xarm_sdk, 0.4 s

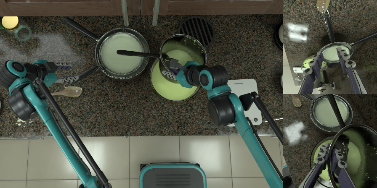R 697 113 1160, 32 43 -84, 79 -62 -1, 8. L 692 487 1170, 26 -43 -87, 86 51 0, 40. Camera 424 223 2126, 19 -1 -98, -1 -100 0
right.set_servo_cartesian([697.0, 113.1, 1160.5, -179.0, -32.3, 51.4])
right.set_gripper_position(56)
left.set_servo_cartesian([692.3, 487.4, 1169.8, 180.0, 29.9, 120.8])
left.set_gripper_position(290)

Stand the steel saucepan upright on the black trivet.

right.set_servo_cartesian([782.3, 62.4, 1148.8, -187.8, -32.4, 55.7])
right.set_gripper_position(0)
left.set_servo_cartesian([692.2, 487.3, 1169.8, 180.0, 29.9, 120.8])
